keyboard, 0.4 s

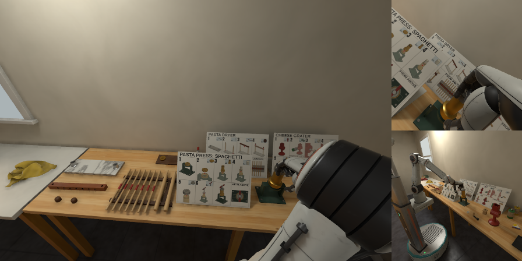R 432 594 498, -4 96 28, -16 -29 94, 39, tips 21 20 176, 24 99 177, 8 62 105, -14 57 94, -30 56 84. Base. Camera 813, 0 53 85, 100 0 0

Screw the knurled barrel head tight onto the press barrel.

> d29 f3 w34 q6 z11 index 0 8 1
